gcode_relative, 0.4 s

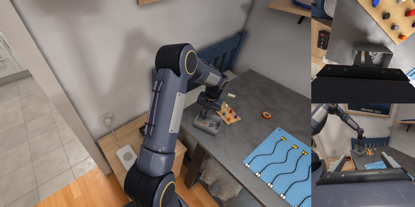R 418 -92 260, 24 97 -7, 96 -23 14, 110. L 508 421 51, 0 0 -100, 50 -87 0, 10. Camera 41 72 698, 31 61 -73, 88 -47 -2

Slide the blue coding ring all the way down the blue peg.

T1 G91 G1 X0.0 Y-0.1 Z0.0
T2 G91 G1 X1.1 Y0.3 Z-16.4 A0.2 B-0.1 C0.0 S27.8
